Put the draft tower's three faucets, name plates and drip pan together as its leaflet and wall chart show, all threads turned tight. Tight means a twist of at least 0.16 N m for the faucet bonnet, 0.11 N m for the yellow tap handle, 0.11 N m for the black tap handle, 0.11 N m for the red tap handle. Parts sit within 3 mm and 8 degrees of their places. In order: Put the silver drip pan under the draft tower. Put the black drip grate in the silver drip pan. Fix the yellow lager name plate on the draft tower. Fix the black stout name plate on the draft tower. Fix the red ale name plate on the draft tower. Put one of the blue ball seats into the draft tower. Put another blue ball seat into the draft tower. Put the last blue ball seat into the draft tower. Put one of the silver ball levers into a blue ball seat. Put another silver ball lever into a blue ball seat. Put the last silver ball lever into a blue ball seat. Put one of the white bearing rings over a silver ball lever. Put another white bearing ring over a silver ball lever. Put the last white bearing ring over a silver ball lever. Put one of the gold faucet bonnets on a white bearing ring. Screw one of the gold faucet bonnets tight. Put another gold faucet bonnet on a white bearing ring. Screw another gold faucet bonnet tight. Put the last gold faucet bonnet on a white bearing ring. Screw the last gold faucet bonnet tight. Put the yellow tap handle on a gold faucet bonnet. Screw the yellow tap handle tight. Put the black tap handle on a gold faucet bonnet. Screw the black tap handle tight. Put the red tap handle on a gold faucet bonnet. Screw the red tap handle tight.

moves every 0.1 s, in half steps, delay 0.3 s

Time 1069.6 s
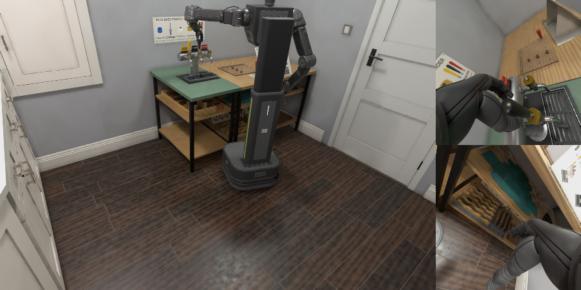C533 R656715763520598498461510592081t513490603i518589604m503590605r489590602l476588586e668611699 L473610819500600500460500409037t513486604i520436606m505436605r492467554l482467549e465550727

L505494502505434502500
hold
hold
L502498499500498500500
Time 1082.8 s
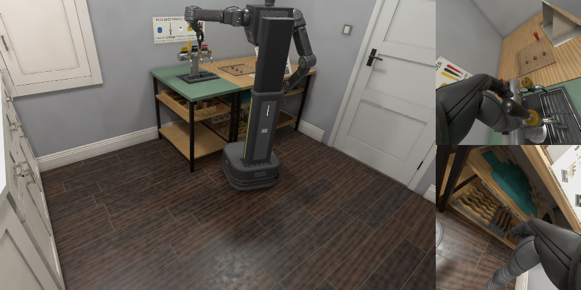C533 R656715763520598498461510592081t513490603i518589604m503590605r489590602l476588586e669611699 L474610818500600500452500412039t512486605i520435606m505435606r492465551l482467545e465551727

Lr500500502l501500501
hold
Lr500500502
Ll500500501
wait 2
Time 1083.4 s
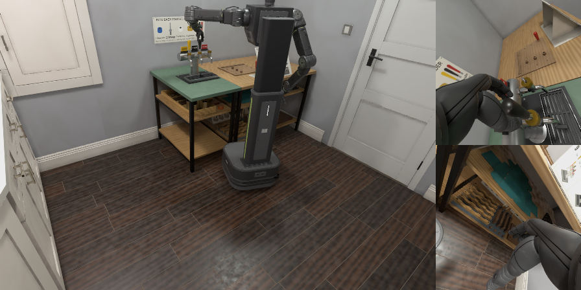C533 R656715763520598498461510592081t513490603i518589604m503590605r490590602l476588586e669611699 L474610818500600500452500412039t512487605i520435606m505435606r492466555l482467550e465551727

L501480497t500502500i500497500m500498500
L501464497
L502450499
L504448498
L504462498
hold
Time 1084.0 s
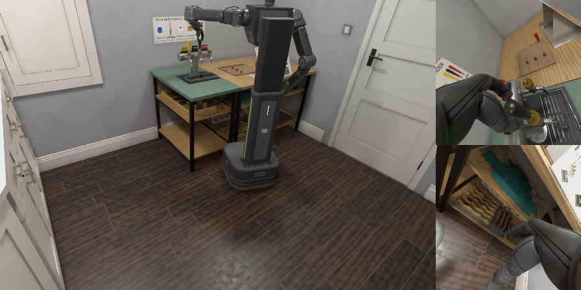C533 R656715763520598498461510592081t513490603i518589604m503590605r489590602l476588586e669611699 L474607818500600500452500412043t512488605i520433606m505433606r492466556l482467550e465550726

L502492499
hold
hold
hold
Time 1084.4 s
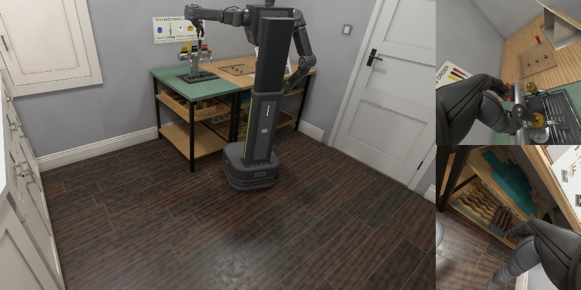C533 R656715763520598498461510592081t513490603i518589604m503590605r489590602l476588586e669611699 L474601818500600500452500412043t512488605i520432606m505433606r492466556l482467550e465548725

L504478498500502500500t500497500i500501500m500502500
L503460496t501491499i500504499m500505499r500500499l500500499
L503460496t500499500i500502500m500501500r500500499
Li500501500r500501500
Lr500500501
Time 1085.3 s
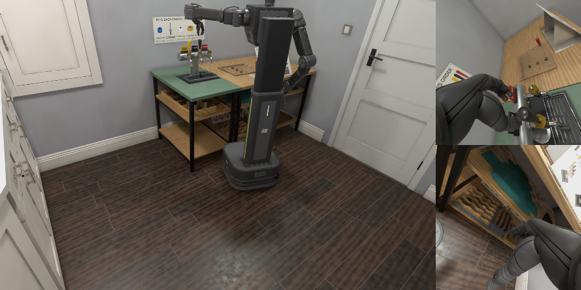C533 R656715763520598498461510592081t513490603i518589604m503590605r489590602l476588586e669611699 L474595818500600500452500412040t512487605i520434606m505434606r492466556l482467550e465547725

B503485482
B506469464
L515496506499500503500 B508456450
B508449442
B508448441
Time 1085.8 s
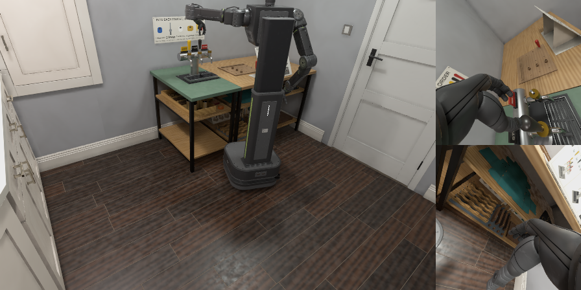C533 R661714762521598497465510593081t513490603i518589604m503590605r490590602l476588586e671611698 L480596823501600501449501414040t512487604i520434606m505434606r492466556l482467550e467547729

B508454447
B506466461
B503482479
B505492488
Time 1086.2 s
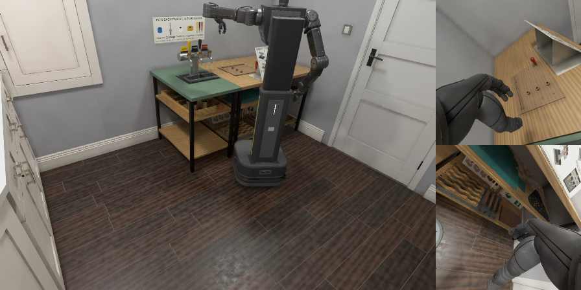C533 R692715760519598493481510598081t513490603i518589604m503590605r489590602l476588586e688611694 L526595851499600500435499424040t512487604i520434606m505434606r492466556l482467550e492546758

B513490480
B524481463
B533473449
B539468441
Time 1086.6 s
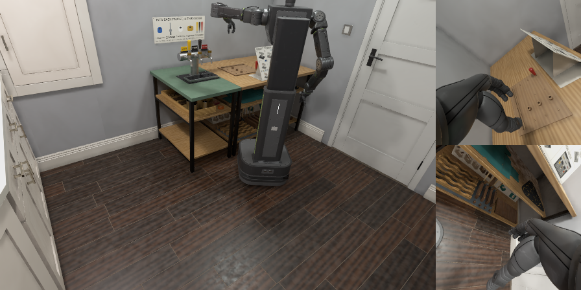C533 R702714756519598493487509599081t513490603i518589604m503590605r490590602l476588586e695611691 L540595858500600501430501429040t512487604i520434606m505434606r492466556l482467550e506547770

B539467441
B534472448
B524480462
B512490480
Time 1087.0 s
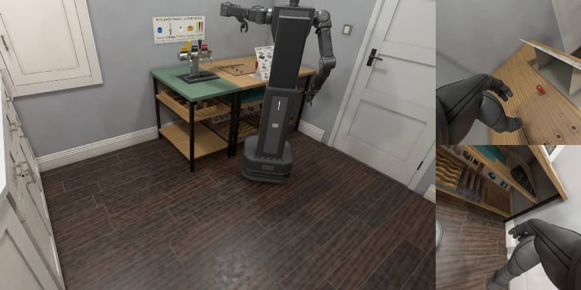C533 R720715759517598490503510599081t513490603i518589604m503590605r489590602l476588586e703611695 L577596885500600500420500440040t512487604i520434606m505434606r492466556l482467550e526547800

hold
hold
hold
hold
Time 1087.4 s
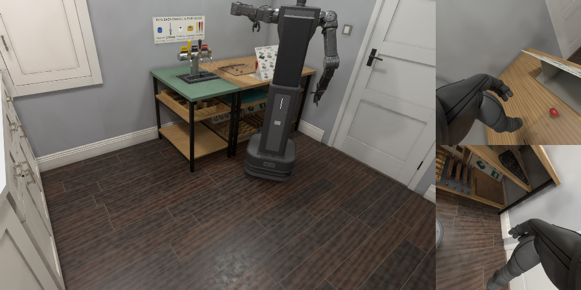C533 R731715758516598488512510599081t513490603i518589604m503590605r489590602l476588586e709611696 L601595897499600500414500448040t512487604i520434606m505434606r492466556l482467550e545547821

hold
hold
hold
hold
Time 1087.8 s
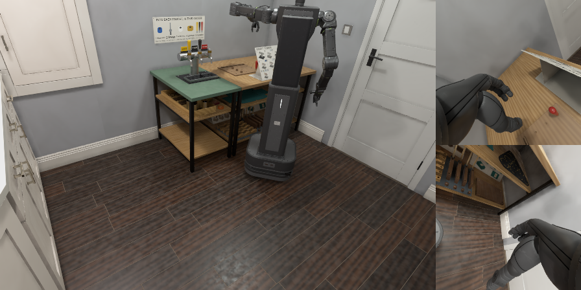C533 R730715758516598488512510599081t513490603i518589604m503590605r489590602l476588586e709611696 L599595897500600500415500448040t512487604i520434606m505434606r492466556l482467550e545547821

hold
hold
hold
hold
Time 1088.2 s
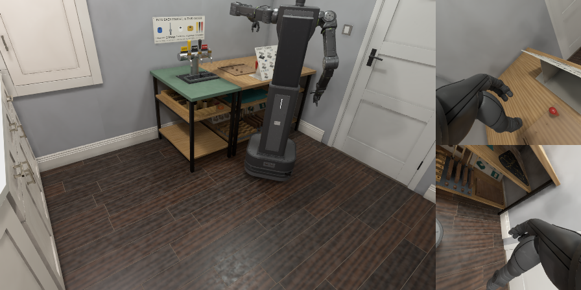C533 R730715758516598488512510599081t513490603i518589604m503590605r489590602l476588586e709611696 L599595897500600500415500448040t512487604i520434606m505434606r492466556l482467550e545547821

L508524495
L513552494
L523586493
L528608494
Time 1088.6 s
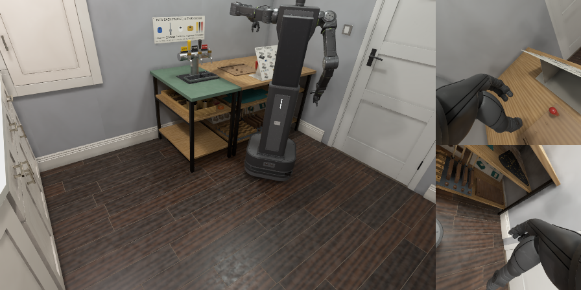C533 R730715758516598488512510599081t513490603i518589604m503590605r489590602l476588586e709611696 L600596897500600500415500448040t512487604i520434606m505434606r492466556l482467550e545547821

L530624493
L533632492e527542521
L533634492e535546527
L533634492
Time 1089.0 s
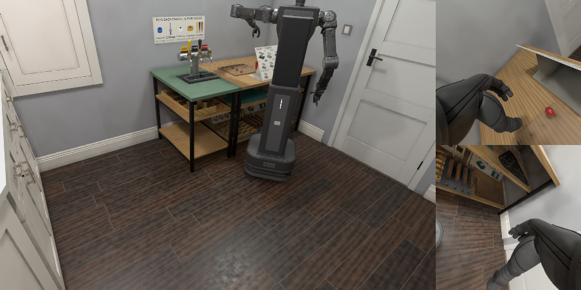C533 R730715758516598488512510599081t513490603i518589604m503590605r490590602l476588586e709611696 L603610896500600500414500448040t512487604i520434606m505434606r492466556l482467550e547551823

L531628491
L529622492
L524608491
L521592492
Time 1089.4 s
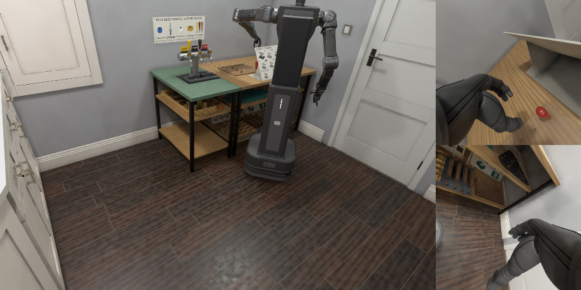C533 R730715758516598488512510599081t513490603i518589604m503590605r489590602l476588586e709611696 L609633896500600500414500448040t512487604i520434606m505434606r492466556l482467550e552559827

L518574494
L512558496e528534508
L507536497
L504518498
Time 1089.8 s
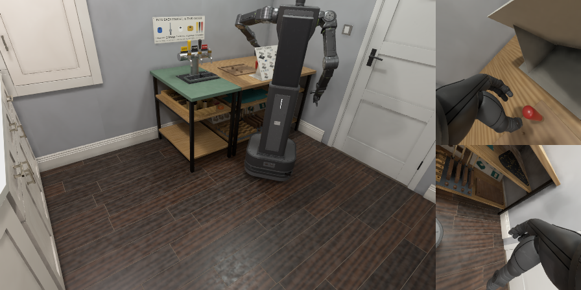C533 R730715758516598488512510599081t513490603i518589604m503590605r489590602l476588586e709611697 L613653895500600500414500448040t512487604i520434606m505434606r492466556l482467550e560571830

hold
hold
hold
L499512497500502500500
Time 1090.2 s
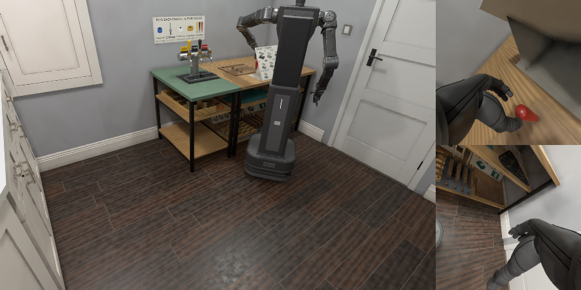C533 R730715758516598488512510599081t513490603i518589604m503590605r489590602l476588586e709611696 L614658895500600500415500448040t512487604i520434606m505434606r492466556l482467550e562574830

L498528499
L498540499
L498542499
L499536497
L499528497
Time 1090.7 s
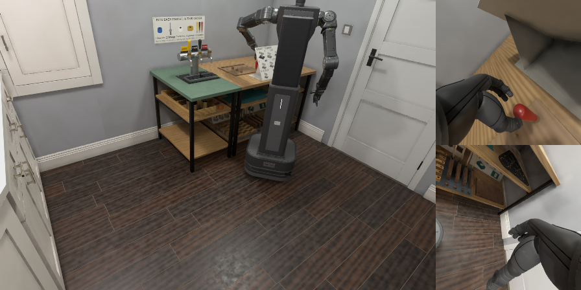C533 R730715758516598488512510599081t513490603i518589604m503590605r489590602l476588586e709611696 L614660895500600500414500449040t512487604i520434606m505434606r492466556l482467550e564575830

L499520497
L501510498
L499506497
hold
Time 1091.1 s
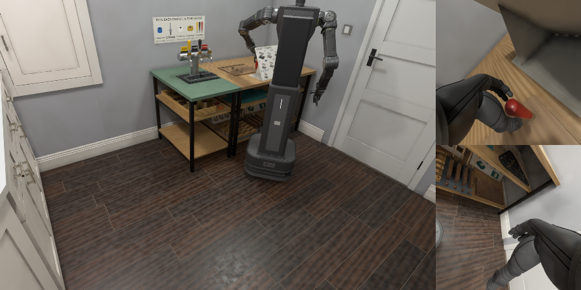C533 R730715758516598488512510599081t513490603i518589604m503590605r489590602l476588586e709611696 L613666895500600500414500449040t512487604i520434606m505434606r492466556l482467550e567581830

hold
hold
Lt500497500i500503500m500504500
Lt500495500i500505500m500506500
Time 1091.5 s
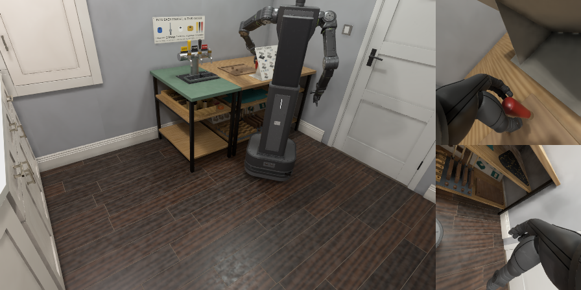C533 R730715758516598488512510599081t513490603i518589604m503590605r489590602l476588586e709611696 L613668895500600500414500449040t512487604i520434606m505434606r492466556l482467550e568582829

Lt500495500i500505500
Lt500495500i500506500m500506500
Lt500496500i500506500m500506500
Lt500496500i500506500m500506500
Lt500501500i500506500m500506500
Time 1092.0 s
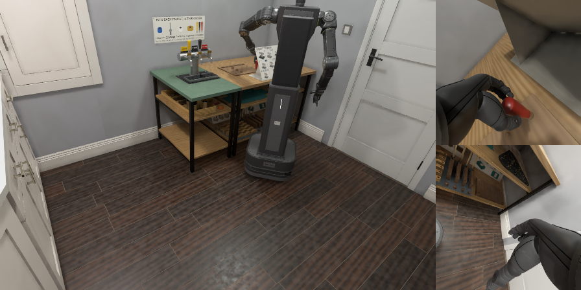C533 R730715758516598488512510599081t513490603i518589604m503590605r489590602l476588586e709611696 L613668895500600500414500449031t513483605i520439606m505440606r492466556l482467550e568582829

Lt500495499i499503499m500503499r500500499l501500499
Lt501485496i499505498m500505497r500500498l501500498
Lt502476493i499508497m500508496r500500497
Lt502476493i499510497m500509496l501500498
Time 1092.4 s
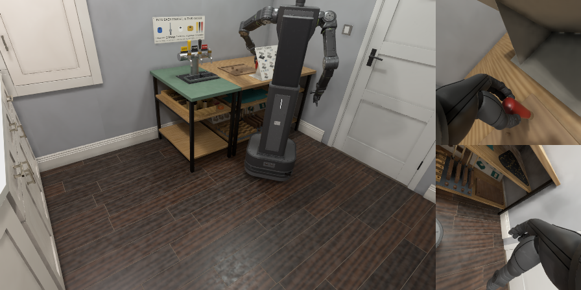C533 R730715758516598488512510599081t513490603i518589604m503590605r489590602l476588586e709611696 L613668895500600500414500449025t512482605i520445606m505445606r492466556l482467550e568582829

Li498512497m499511496r500500498l501500498
Li498512496m499511495r500500498
Lr500500498l500500498
Lr500500498l500500498
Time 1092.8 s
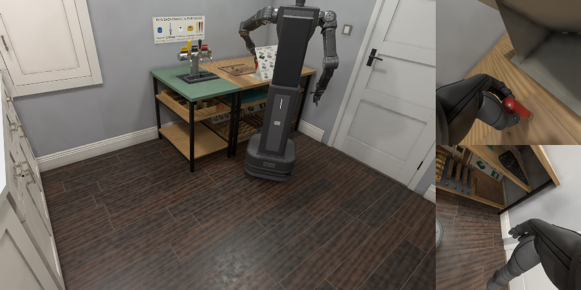C533 R730715758516598488512510599081t513490603i518589604m503590605r489590602l476588586e709611696 L613668895500600500414500449022t512479604i521445605m505445605r492466553l483467548e568582829

hold
L501496498m500510496r500500498l500500498
L501492498
L501486498
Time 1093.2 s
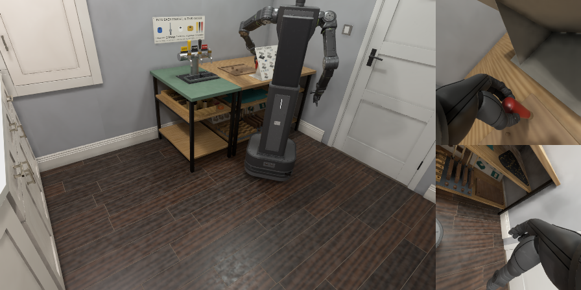C533 R730715758516598488512510599081t513490603i518589604m503590605r490590602l476588586e709611696 L613668895500600500414500449021t512479604i520445605m505446605r492466551l483467545e568582829

L498476499t503477492r500499498l500499499
L498470499
L499462497
L501460498
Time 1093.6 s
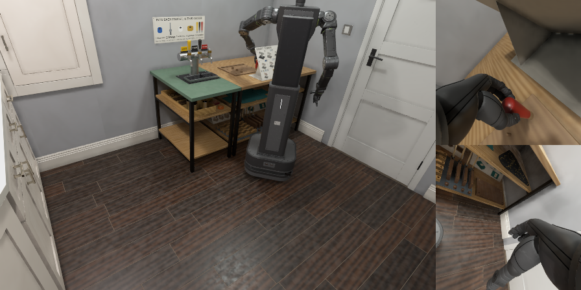C533 R730715758516598488512510599081t513490603i518589604m503590605r489590602l476588586e709611696 L614667895500600500414500449021t512479604i520445605m505446605r492466549l482467544e567582829

L499472497
L501484498r499499499l500499500
hold
L501496498
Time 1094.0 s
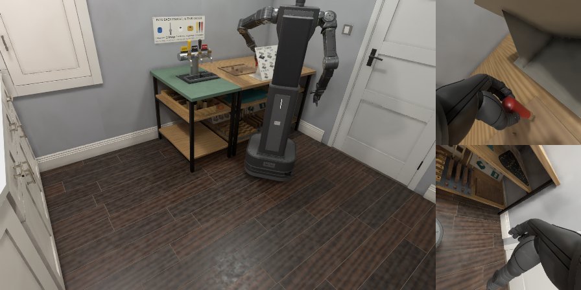C533 R730715758516598488512510599081t513490603i518589604m503590605r489590602l476588586e709611696 L613661895500600500414500449021t513479604i521445605m505446605r492466548l482466543e564577830

hold
hold
L498474499500498500500e491478504
L496448500500496500500e479458503
L492416502500492500500e467436500
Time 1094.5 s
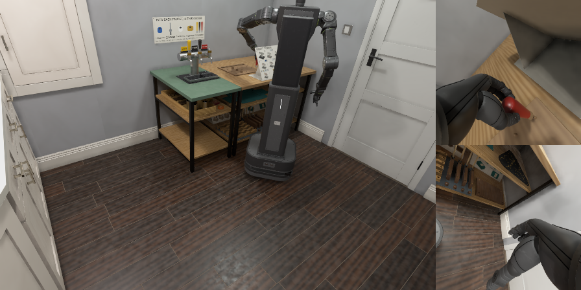C533 R730715758516598488512510599081t513490603i518589604m503590605r489590602l476588586e709611696 L613660895500600500414500449021t513479604i521445605m505446605r491465547l482465543e563576830

L489398503500490500500e459428493
L487382501500488500500e459422493
L486376500498488499500
L487370501498488499500
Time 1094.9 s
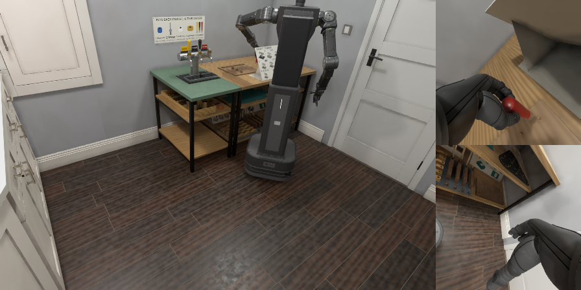C533 R730715758516598488512510599081t513490603i518589604m503590605r489590602l476588586e709611696 L612651895500600501416500446021t513479604i521445605m505446605r491465547l482465543e560571830

L487370501498488499500
L487372501500488500500
L487380501500488500500e474448481
L489390503499488502500
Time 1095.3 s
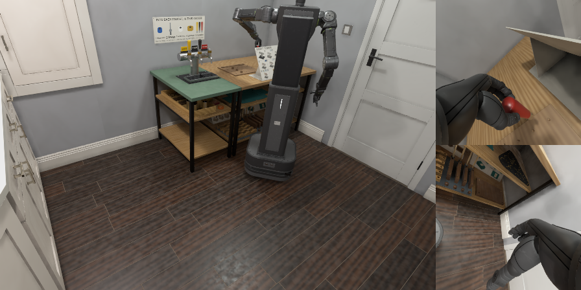C533 R730715758516598488512510599081t513490603i518589604m503590605r489590602l476588586e709611696 L610628896500600500420501440021t513479604i521445605m505446605r491465547l482465543e552555827

L489402503499490502500
L493418500500492500500
L493434500500494500500
L496456500
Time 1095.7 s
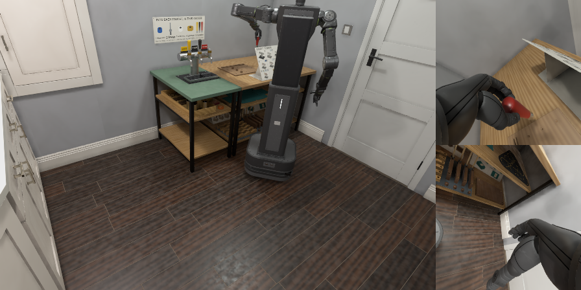C533 R730715758516598488512510599081t513490603i518589604m503590605r489590602l476588586e709611697 L608611897500600501424500435021t513479604i521445605m505446605r491465547l482465543e548549824

hold
hold
hold
L502498497
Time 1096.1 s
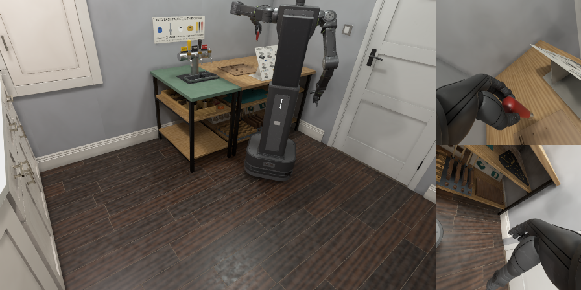C533 R730715758516598488512510599081t513490603i518589604m503590605r489590602l476588586e709611697 L607600897500600501426501432021t513479604i521445605m505446605r491465547l482465543e546545822

hold
B498501505
B492504518
B484508536
B478512551
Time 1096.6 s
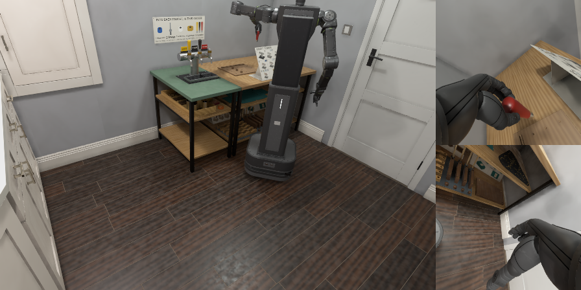C533 R730715759516598488512510599081t513490603i518589604m503590605r489590602l476588586e709611697 L606600897500600500427500432021t513479604i521445605m505446605r491465547l482465543e546545822

B474514559
B473513560
B476512554
B482509542
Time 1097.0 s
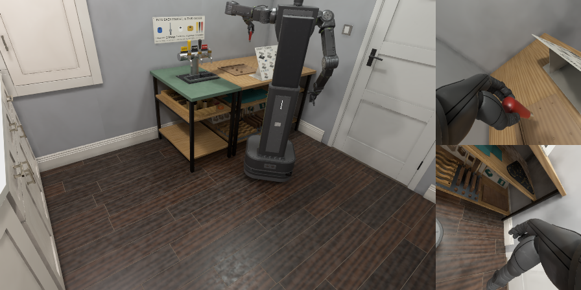C533 R722715762517598490500510600081t513490603i518589604m503590605r489590602l476588586e708611698 L583600885500600500435500424021t513479604i521445605m505446605r491465547l482465543e534545807

B490505524
B497504512
B500510518
B499518535
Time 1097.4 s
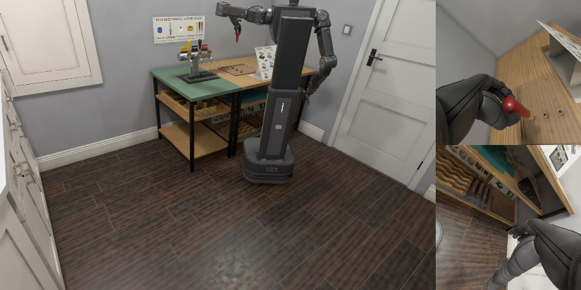C533 R710714764519598493486510598081t513490603i518589604m503590605r489590602l476588586e706611699 L554600864500600501447501415021t513479604i521445605m505446605r491465547l482465543e517545778

B498526550
B497531559
B497532560
B498529554
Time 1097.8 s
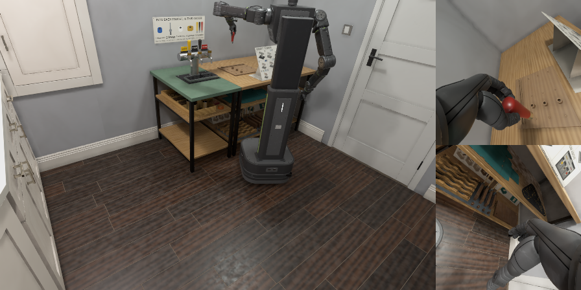C533 R703715770519598494478510597081t513490603i518589604m503590605r489590602l476588586e703611703 L541600860499600500453500411021t513479604i521445605m505446605r491465547l482465543e510545771

B499522541
B499512524
hold
Lt502478493i497513496r500499499
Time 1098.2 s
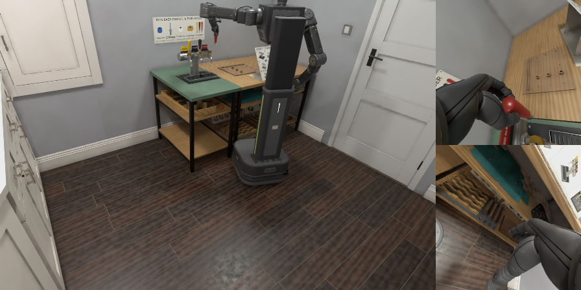C533 R680714778520598498462510592081t513490603i518589604m503590605r490590602l476588586e693611713 L504600838500600501469501405021t513479604i521445605m505446605r491465547l482465543e490545746

hold
hold
hold
hold
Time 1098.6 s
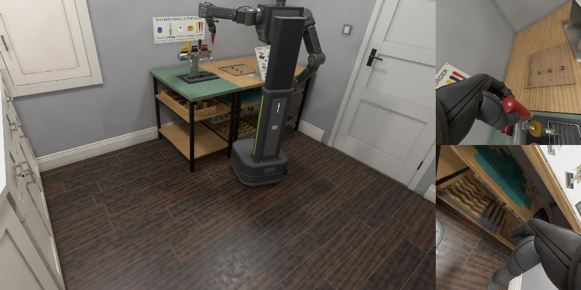C533 R678715779520598498460510591081t513490603i518589604m503590605r489590602l476588586e690611715 L501600835500600500471500404021t513479604i519445605m505446605r491464547l482465543e487545740

hold
hold
L502498499500490500500
L496498497500480500500
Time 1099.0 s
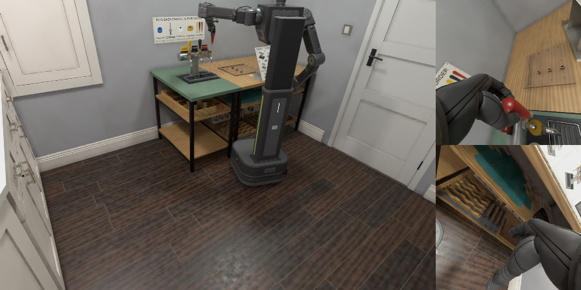C533 R677715779520598498460510591081t513490603i518589604m503590605r489590602l476588586e690611715 L500600835500600500471500404021t513479604i519444605m505446605r491464547l482465543e487545740

L489500497500470500500
L485500497502464499500
L483500498503460501500
L483500498503458501500
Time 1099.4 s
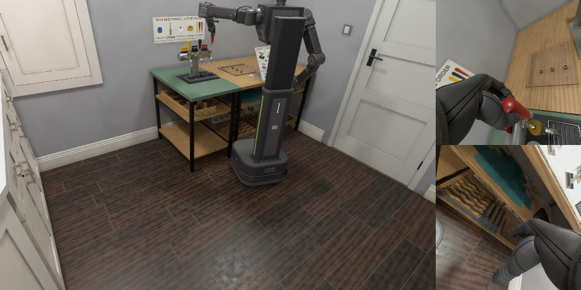C533 R677715779520598498460510591081t513490603i518589604m503590605r489590602l476588586e690611715 L500600835500600500478500402021t513479604i519444605m505446605r491464547l482465543e487545740

L483500498500456500500
L485502497500456500500
L486502498500454500500
L488502499501454502500
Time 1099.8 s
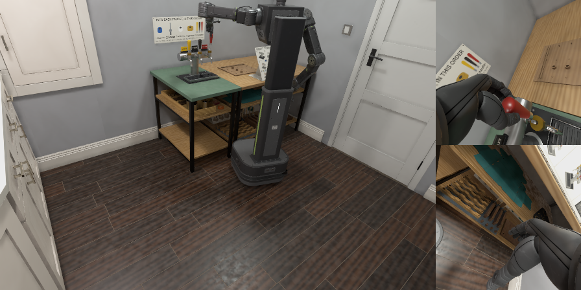C533 R677715779520598498460510591081t513490603i518589604m503590605r489590602l476588586e690611715 L496601835500600501501501400021t513479604i519444605m505446605r491464547l482465543e486545738

L490502498501456502500e503494510
L492502497501458502500e503494510
L494502497502462499500
L496502497502466499500t501478493i499513496m500509497
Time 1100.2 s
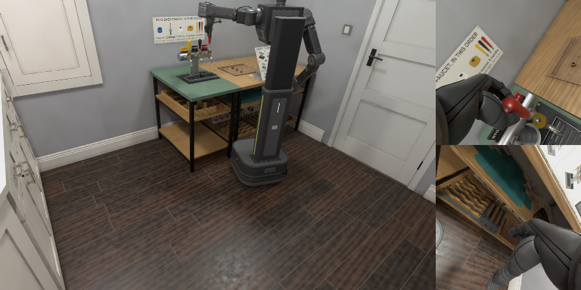C533 R677715779520598498460510591081t513490603i518589604m503590605r489590602l476588586e690611715 L493602835500600501528501404021t513479604i519444605m505446605r491464547l482465543e486544739

L497500499500470500500
L499500498500476500500
L499504498500482500500
L498508496
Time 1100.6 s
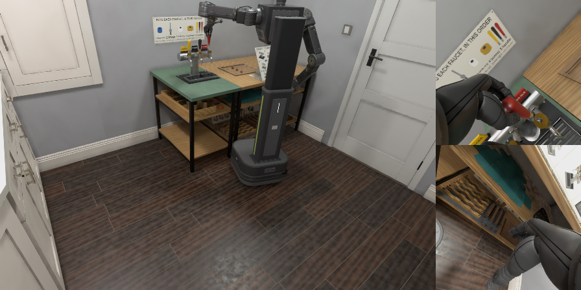C533 R677715779520598498460510591081t513490603i518589604m503590605r489590602l476588586e690611715 L492602835500600502550501413021t512479604i520445605m505445606r491464547l482465543e487544741

L499508498501494502500
hold
hold
hold
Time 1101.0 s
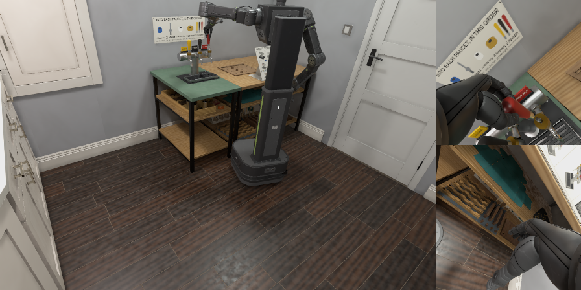C533 R677715779520598498460510591081t513490603i518589604m503590605r489590602l476588586e690611715 L491604835500600502557501418021t511479604i520445605m505445606r491464547l482465543e487544742

hold
L514500493
L523504488
L524506490
L516506492t503478493m500511496
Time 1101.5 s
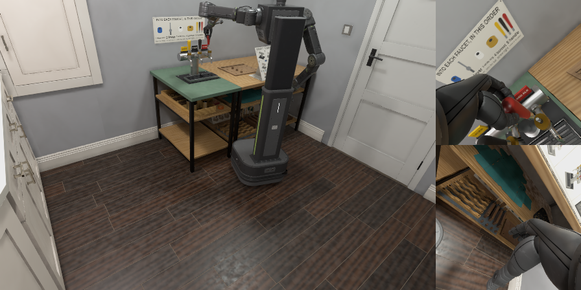C533 R677715779520598498460510591081t513490603i518589604m503590605r489590602l476588586e690611715 L491604835499600502557502418021t511479604i520445605m505445606r491464547l482465543e487545743

L509506495
L505506497
L504504498
L504504498
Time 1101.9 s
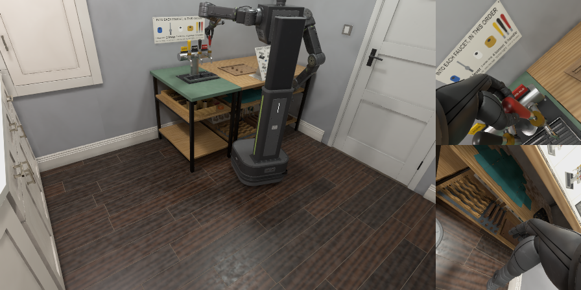C533 R677715779520598498460510591081t513490603i518589604m503590605r489590602l476588586e690611715 L495605834499600502557502418021t512479604i520445605m505445606r491464547l482465543e487545742

L501506497
L501506497
hold
hold
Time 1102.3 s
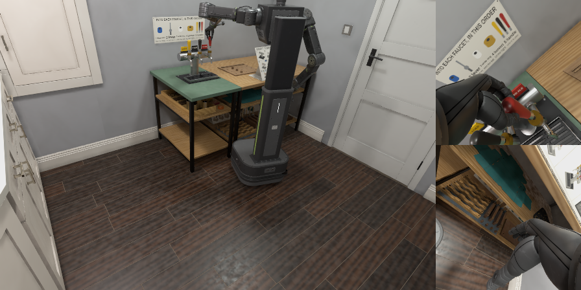C533 R677715779520598498460510591081t513490603i518589604m503590605r489590602l476588586e690611715 L495606834499600502557502418021t512479604i520445605m505445606r491464547l482465543e487545742

hold
L502494499
L500484500
L494482501
L488486504
